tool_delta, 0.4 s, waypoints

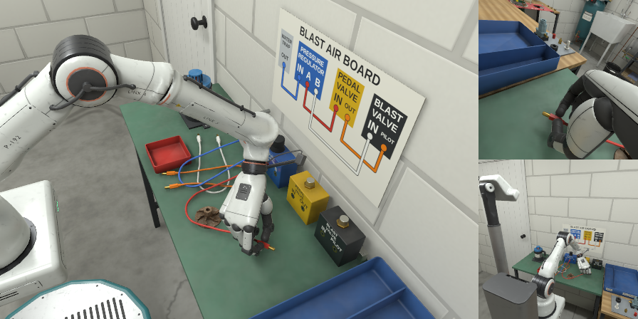R 69 763 511, 27 95 -17, -53 0 -85, 0, tips 25 52 154, 26 79 156, 9 62 95, -14 58 85, -30 58 77. Base. Camera 796, 1 67 74, 100 -1 0

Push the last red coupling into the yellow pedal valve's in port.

R500500498500500500500t500503499i500497499m500501496r499502496l500501497 B500500500
